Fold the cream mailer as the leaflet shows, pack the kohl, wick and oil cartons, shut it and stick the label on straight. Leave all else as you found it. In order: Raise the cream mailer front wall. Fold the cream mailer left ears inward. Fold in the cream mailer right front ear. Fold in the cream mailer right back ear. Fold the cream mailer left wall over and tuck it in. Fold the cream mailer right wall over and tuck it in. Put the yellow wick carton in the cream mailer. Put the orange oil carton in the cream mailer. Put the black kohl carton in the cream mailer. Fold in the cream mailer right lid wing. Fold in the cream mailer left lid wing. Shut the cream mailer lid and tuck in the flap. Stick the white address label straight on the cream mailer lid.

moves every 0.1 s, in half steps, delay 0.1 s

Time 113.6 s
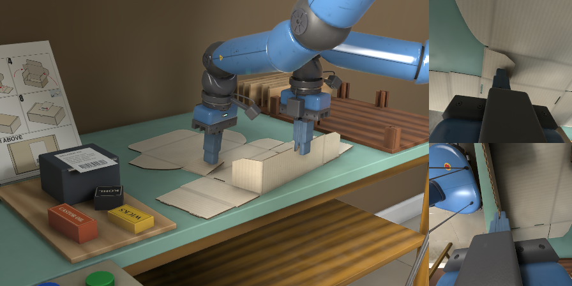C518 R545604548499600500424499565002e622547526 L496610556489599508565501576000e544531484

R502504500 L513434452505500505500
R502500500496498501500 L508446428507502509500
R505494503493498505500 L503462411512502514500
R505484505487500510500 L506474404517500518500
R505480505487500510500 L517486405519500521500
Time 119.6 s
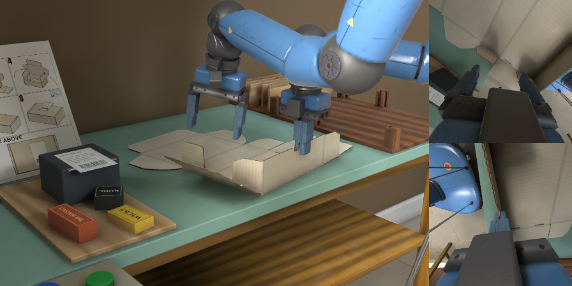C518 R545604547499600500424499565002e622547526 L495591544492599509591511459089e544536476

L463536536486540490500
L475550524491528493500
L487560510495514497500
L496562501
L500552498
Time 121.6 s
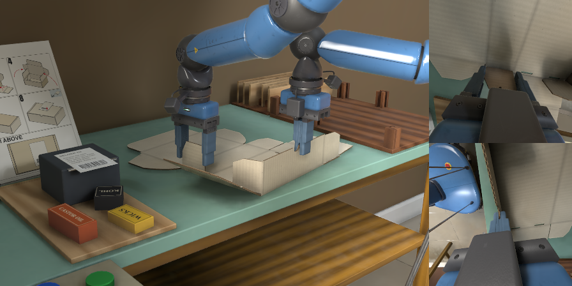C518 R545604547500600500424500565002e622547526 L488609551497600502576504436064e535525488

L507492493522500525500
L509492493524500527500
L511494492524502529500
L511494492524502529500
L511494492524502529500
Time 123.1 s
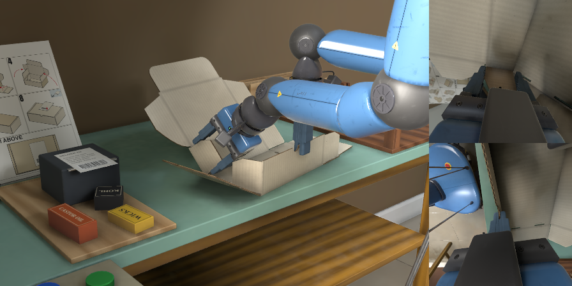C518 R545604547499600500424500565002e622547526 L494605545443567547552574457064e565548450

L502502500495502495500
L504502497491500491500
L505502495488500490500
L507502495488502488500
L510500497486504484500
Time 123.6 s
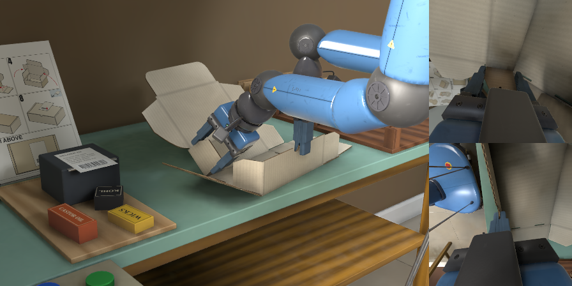C518 R545604547500600499423500564002e622547526 L493605545448574543557568453064e563547453

L510498497483504482500
L513496494481504479500
L511492494478504475500
L505494495476502473500
L505494495474500471500
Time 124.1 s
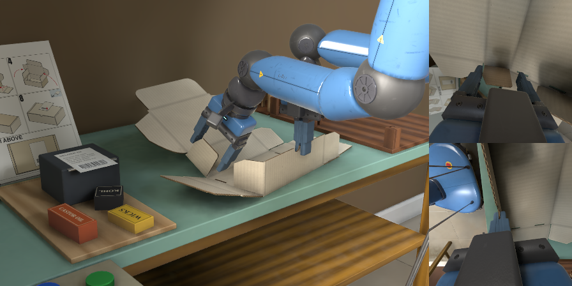C518 R545604547500600499423500564002e622547526 L495603544464588531567548444076e558545460

L505492495474500471500
L505492493476500473500
L507492493478500475500
L509494493480500477500
L511496490483500478500
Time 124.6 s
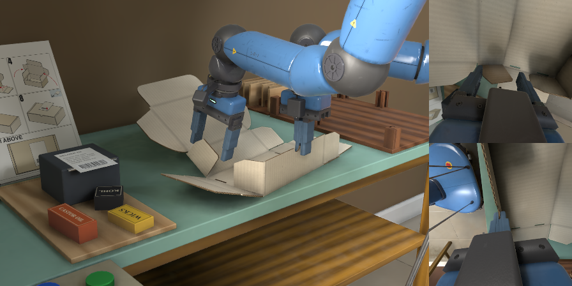C518 R545604547500600499423500564002e622547526 L497600543486598511575517436076e549539472

L510498488485500482500
L512498488488500486500
L516500486488498488500
L522502483490498487500
L527506478490500489500
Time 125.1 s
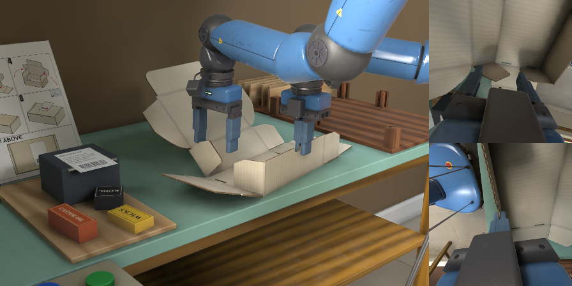C518 R545604547500600499423500564002e622547526 L500598541499600500576500435077e546537475

L531508473493500491500
L532512471
L529514474
L521514479500500498500
L514516484500500500500
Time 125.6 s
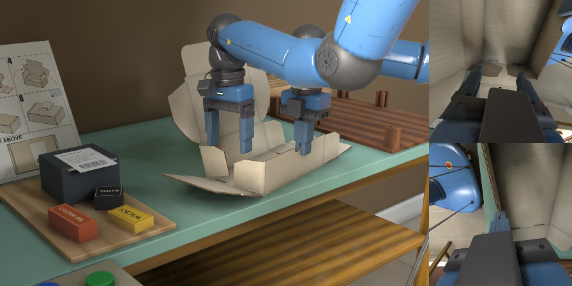C518 R545604547500600499423500564002e622547526 L507598534503600497576496435076e551541469

L508516487500498502500
L505518489500498502500
L503518492500500502500
L501518494
L499516496500498498500
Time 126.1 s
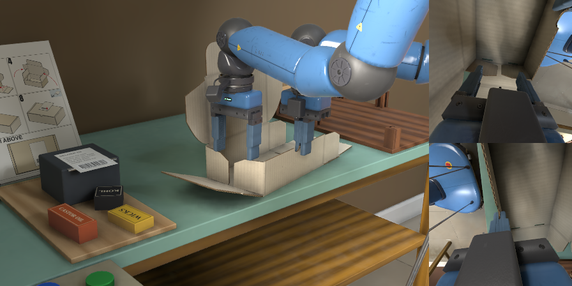C518 R545604547500600500423500564002e622547526 L509599532500600500576500435076e553543466

hold
L499516496498498498500
hold
R498506502502502500528
hold
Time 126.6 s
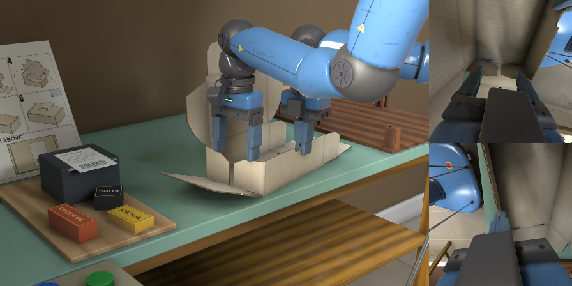C518 R545604547500600499423500564002e622547526 L509599532500600500576500435076e553543466

hold
hold
hold
hold
R499500504
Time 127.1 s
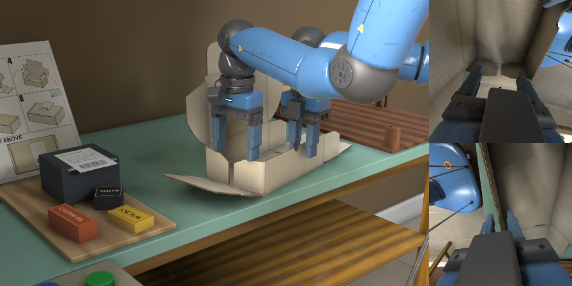C518 R545604547500600500424500565030e622547526 L509599532500600500576500435076e553543466

R508498513
R520498525
R535498544500500502500
R545498558503500504500
R550502566505500505500
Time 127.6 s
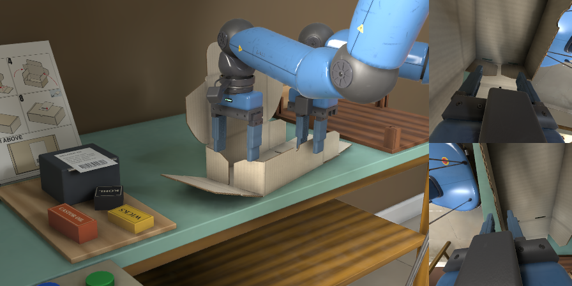C518 R553604556498600501424498565030e627548526 L509599532500600500576500435076e553543466

R550504568507500507500
R552506565509498509500
R549506562509498509500
R537506549507500507500
R523504535505500505500
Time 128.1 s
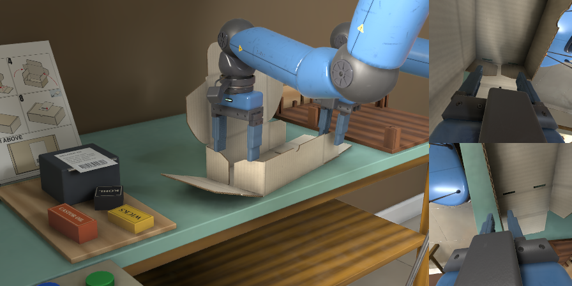C518 R566605573490599508424488564030e637549523 L509599532500600500576500435076e553543466

R513502518
R501500506502500500500
hold
hold
hold
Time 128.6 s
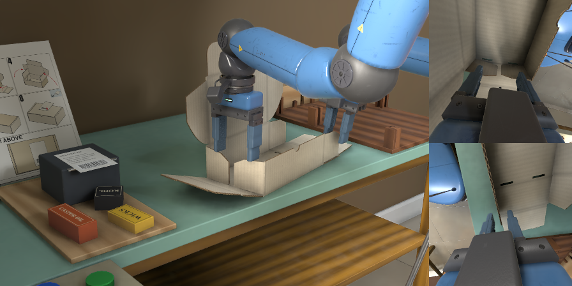C518 R568605575489599509424486563030e638549523 L509599532500600500576500435076e553543466

hold
hold
R496502503
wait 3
R487500510
R473500520500498500500
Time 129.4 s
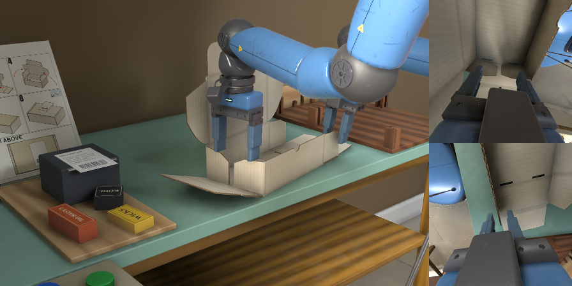C518 R567605576489599509424486563030e637549524 L509599532500600500576500435076e553543466

R455502527
R441502529
R432500516
R429500498
R432500477
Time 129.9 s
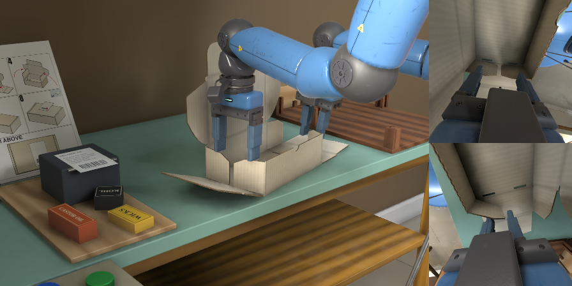C518 R551605580489599509423486563030e624546532 L509599532500600500576500436076e553543466

R442500462
R456500448
R471502438
R491502437
R506502443
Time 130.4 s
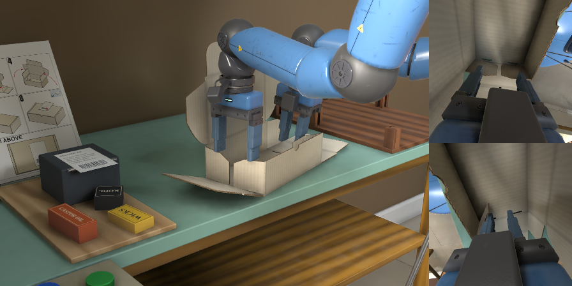C518 R541605566489599509423486562030e621546529 L509599532500600499576500436076e553543466

R512502458
R509500477
R499502506
R491502536
R499500567 L498516498
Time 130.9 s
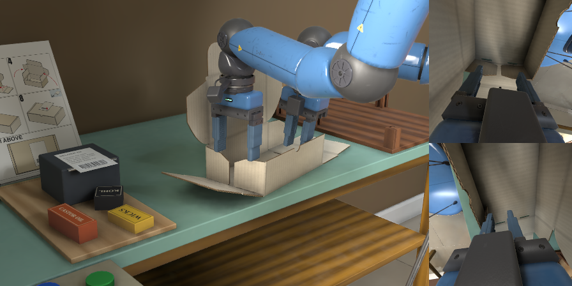C518 R543605563489599509423486563030e623547528 L509599532500600499576499435076e553543466

R516502587
R529502591501500504500
R533504586501498510500
R526508581505496521500
R513510579508496531500
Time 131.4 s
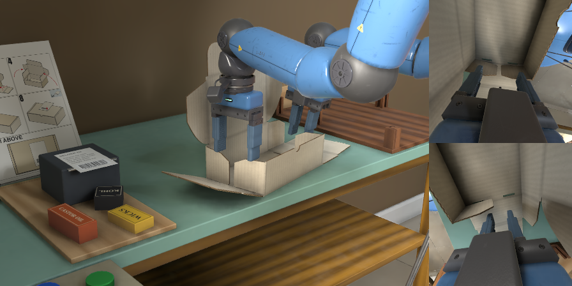C518 R550606587480597510424478561030e625546533 L509599532500600499576499435076e553543466

R503510578509494535500
R497510575507494535500
R479508566509494535500
R461506554511494533500
R459504536508496525500
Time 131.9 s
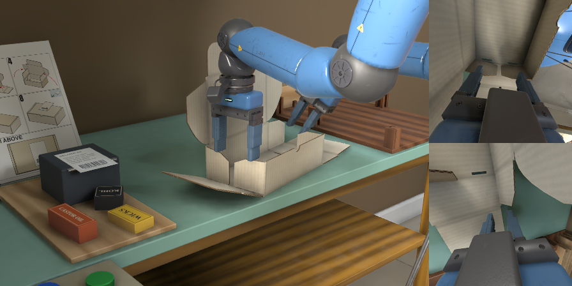C518 R546608605449585515433450554030e627546537 L509599532500600499576499435076e553543466

R467502523507498517500
R481502511503498510500
R492502503
hold
hold
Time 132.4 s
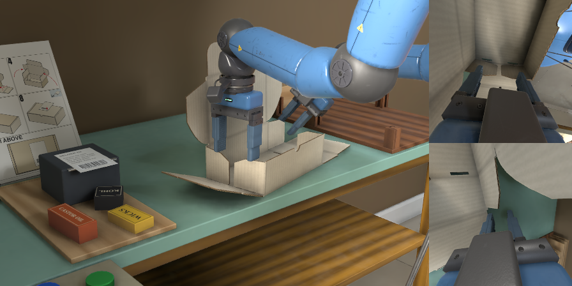C518 R542608609442579516436443552030e626546539 L509599532500600499576499435076e553543466

hold
hold
R498502498
hold
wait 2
R484502486
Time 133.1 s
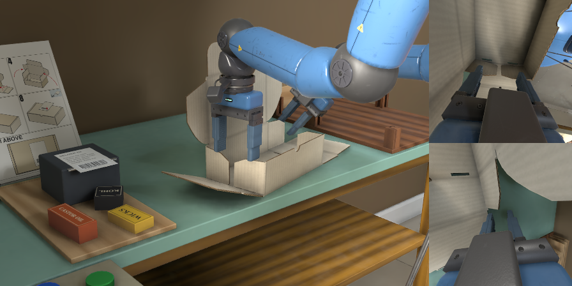C518 R542608608442580516436443552030e626546539 L509599532500600499576499435076e553543466

R471500470
R469500464500498500500
R473502466
R494502473499500496500
R519500477499502490500
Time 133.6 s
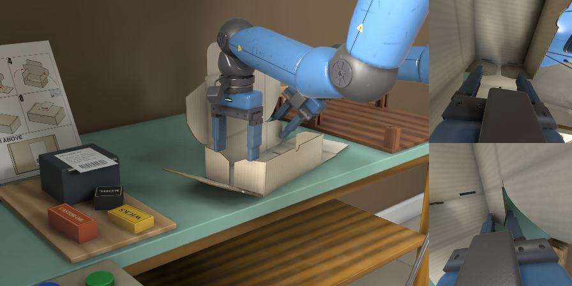C518 R537608600442580516436443552031e626546536 L509599532500600499576499435075e553543466

R536498469495504480497
R546498455492506473508
R540496444492506469500
R529496435493506467500
R508498430496502470500
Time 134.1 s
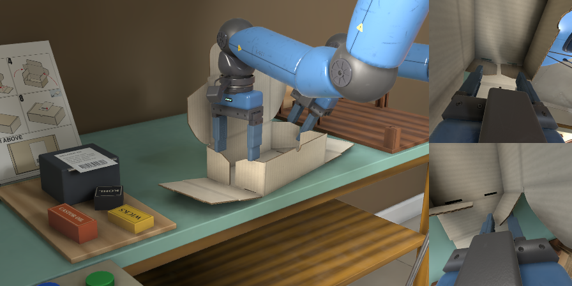C518 R547607587465593513428465560030e629548530 L509599531501600498576498435075e553542466

R490500431499500476500
R473500439499502482500
R458498449502502488500
R446500463503502493500
R438502477506502499500
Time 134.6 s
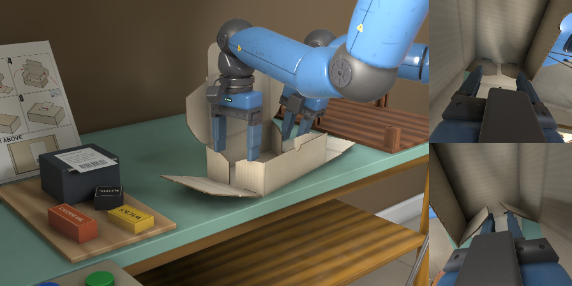C518 R539607572480597515425475561029e623547529 L509599532500600499576499435076e553543466

R437502495505500503500
R440502507
R455500510
R473500510
R503498504500500500500
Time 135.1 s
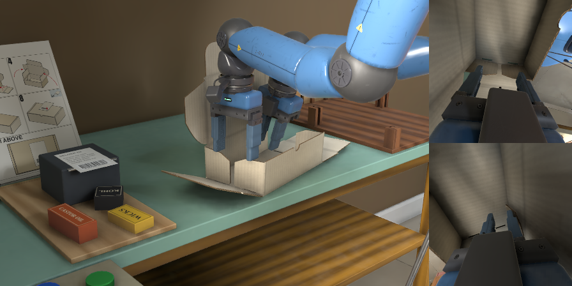C518 R527607572479596517425473560029e613544532 L509599532500600499576499435076e553543466

R534494497498500498500
R554474494493500493500
R558452498490500487500
R550450509485500480500
R539462521480500477500
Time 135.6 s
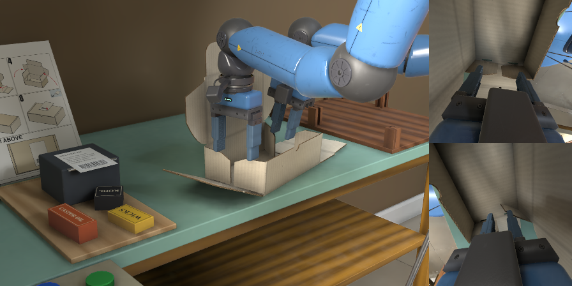C518 R539599572488599510423485562029e618545532 L509599532500600499576499436076e553542466

R528476524483500478500
R519488518488500484500
R509494509493500491500
hold
hold
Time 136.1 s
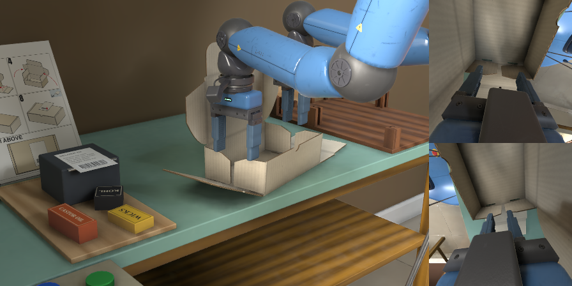C518 R544595576500600500422500563029e613543536 L509599532500600499576499435076e553542466

hold
R498502500500500500540
R498502500500500500540
R498500500500500500540
R498500500500500500540
R498500500500500500540
R498502500500500500538
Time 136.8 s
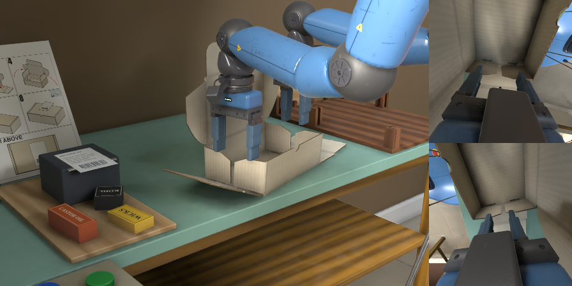C518 R544595576500600500422500563051e613543536 L509599532500600499576499435076e553542466

hold
hold
hold
hold
R498504502
R497512505500498498500
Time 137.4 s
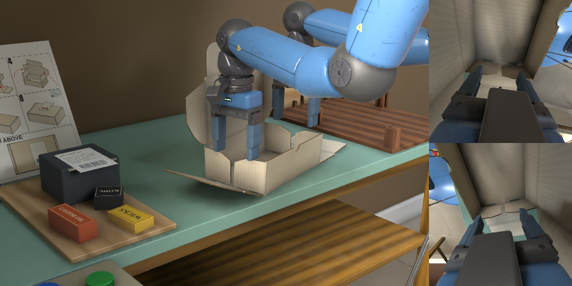C518 R544595576499600500422500563081e613543536 L509599532500600499576499435076e553542466

R495520505500496498500
R497526505
R502526502500498500500
R504520499
R506520497500500498500
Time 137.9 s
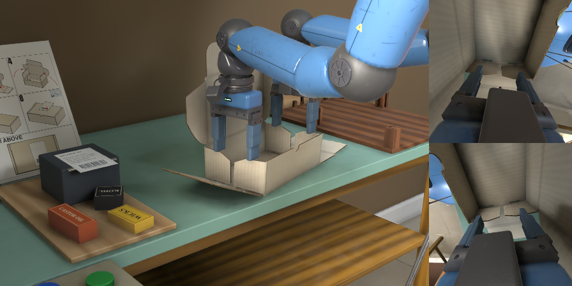C518 R544599577500600500421500561081e612542537 L509599532500600499576499435075e553542466

hold
hold
L499498496500496500460
L497478494502488500460
L490460487506472499460
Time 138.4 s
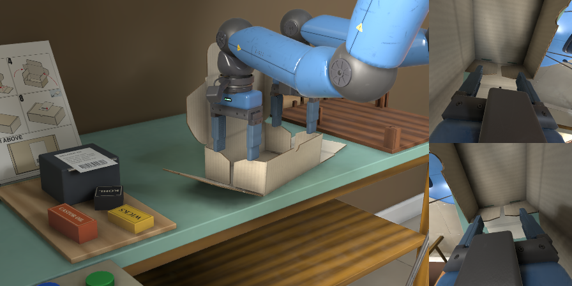C518 R544599576501600500421501561081e612542537 L509598531501600499578499437076e553543465

L484456476508456497460
L483466468509446495460
L483474466511442492460
L481480464511440490464
L477482463512440488500
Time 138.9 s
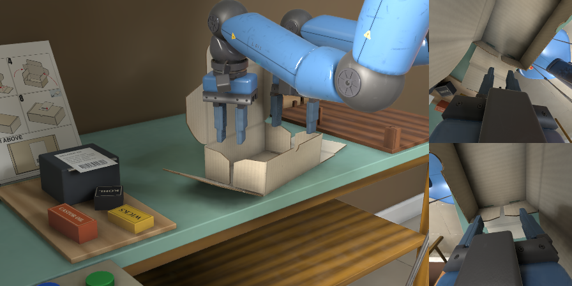C518 R544599577501600500421500561081e612542537 L506589523504600509598498478014e555545457

L474486461512444486500
L471490464512448484500
L464494463511450480500
L460498459513450478500
L457508456513448476500
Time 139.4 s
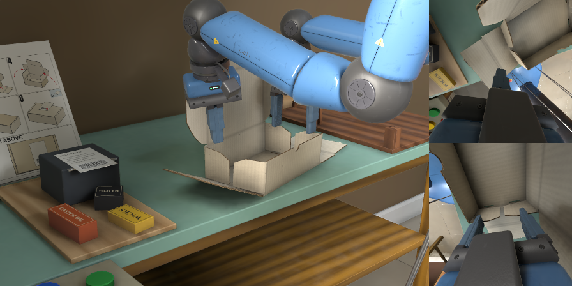C518 R544599577501600500421500561081e612542537 L497585512511596525594482529000e554546451

L459524453512450474500
L461546451512454470500
L463564451510458468500
L470558460506466475500
L480540473504476483500
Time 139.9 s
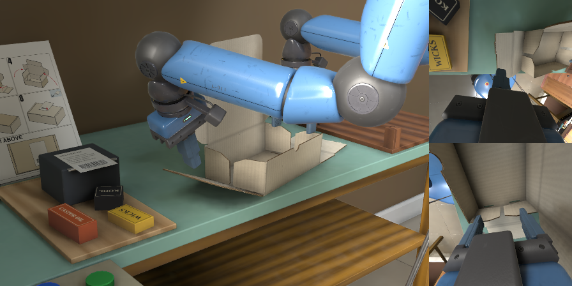C518 R544599577501600500421500561081e612542537 L487596498521588542565455562000e549546446

L490520485503488492500
L495506497
hold
hold
hold
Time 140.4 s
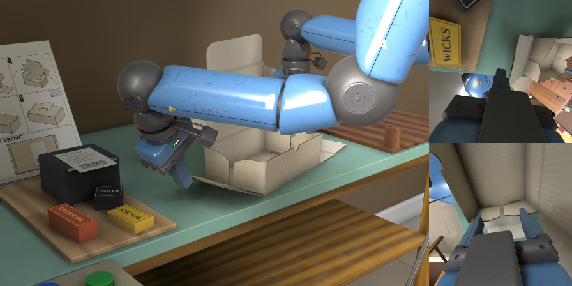C518 R544599577501600500421500561081e612542537 L485600495523586546557450565000e548545445

hold
L499502504
hold
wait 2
L501508508
L506514513
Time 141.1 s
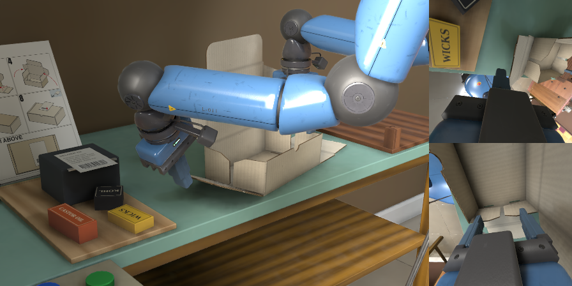C518 R544599577501600500421500561081e612542537 L485600496523586546557450565000e548545446

L509524519
L511530523
L511526521
L508516517
L508496515500500498500
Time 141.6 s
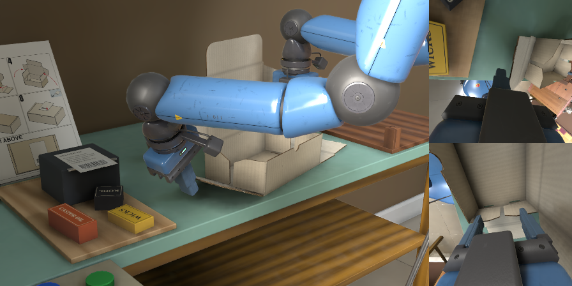C518 R544599577501600500421500561081e612542537 L488606500523586546557450565000e549546447

L511478519501500496500
L516466524505500495500
L523458531507500495500
L527452536507502495500
L528452540509502493500
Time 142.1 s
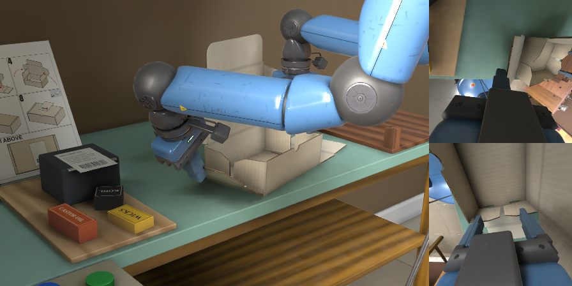C518 R544599576501600500421501561081e612542537 L492599506525584548555446564000e550546447

L530458542511502490500
L531468544511502490500
L526480539511500492500
L520488529509500493500
L510494517
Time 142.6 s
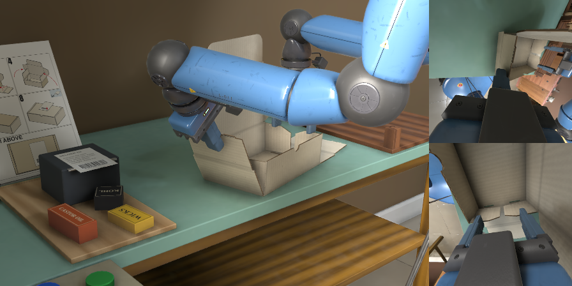C518 R544599576501600500421500561081e612542537 L500589517532576556552436557000e553546448

hold
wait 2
L498500502500500500540
L498500502500500500540
L498502502500500500540
L498502502500500500540
